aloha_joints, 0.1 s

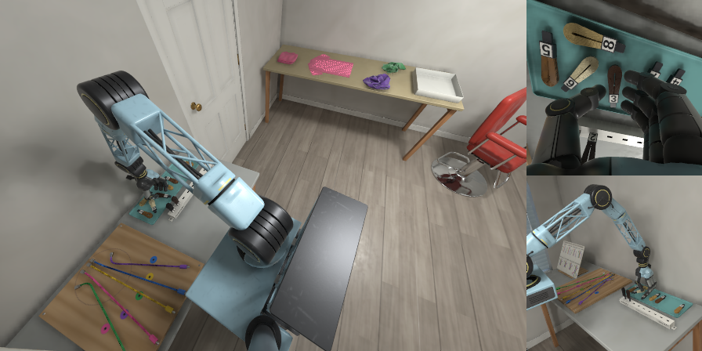R joints 7 59 7 92 -12 30 77, 769 -22 32, 0 0 -100, 35 -94 0, 27, tips 0 -27 176, 30 24 178, 0 24 178, -30 24 178. Torso joints 699. Base. Camera -25 140 969, 28 -50 -82, -87 -49 0
[0.119, 1.029, 0.123, 1.613, -0.213, 0.515, 1.345, 0.18, 0.000, -0.027, 0.176, 0.030, 0.024, 0.178, 0.000, 0.024, 0.178, -0.030, 0.024, 0.178, 0.699, 0.000, 0.000, 0.000]

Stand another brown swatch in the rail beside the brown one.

[0.117, 1.032, 0.120, 1.613, -0.214, 0.508, 1.346, 0.18, 0.000, -0.027, 0.176, 0.030, 0.024, 0.178, 0.000, 0.024, 0.178, -0.030, 0.025, 0.178, 0.699, 0.000, 0.000, 0.000]
